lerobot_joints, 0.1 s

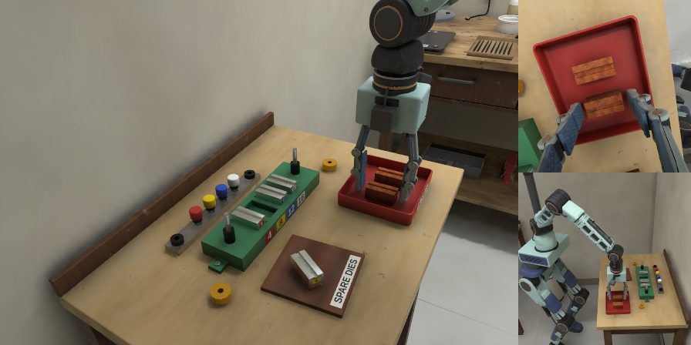R joints 34 47 25 95 -26 44 -107, 536 -154 38, 0 0 -100, -94 -33 1, 66. Torso joints 353. Base. Camera 200 350 465, 67 -48 -56, -62 -78 -7
{"j1.pos": 34.4, "j2.pos": 47.0, "j3.pos": 24.5, "j4.pos": 95.1, "j5.pos": -26.3, "j6.pos": 44.0, "j7.pos": -106.8, "grip.pos": 48, "t1.pos": 352.8, "forward.pos": 0.0, "left.pos": 0.0, "turn_left.pos": 0.0}

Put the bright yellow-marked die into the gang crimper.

{"j1.pos": 34.7, "j2.pos": 46.0, "j3.pos": 24.9, "j4.pos": 95.2, "j5.pos": -25.8, "j6.pos": 44.8, "j7.pos": -106.7, "grip.pos": 48, "t1.pos": 352.9, "forward.pos": -0.2, "left.pos": 0.0, "turn_left.pos": 0.0}
